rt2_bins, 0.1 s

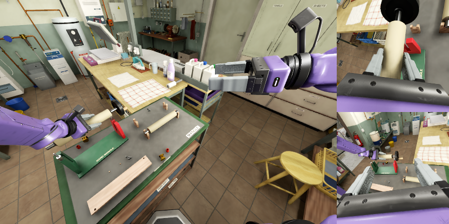R 401 -147 1370, 46 85 -25, 87 -48 -5, 94. L 517 333 1095, 78 -16 -61, -56 -60 -57, 43. Base. Camera 132 -3 1502, 72 -5 -69, -6 -100 0

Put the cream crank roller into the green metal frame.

0 128 128 128 128 128 128 0 128 129 117 128 128 129 163 128 128 128
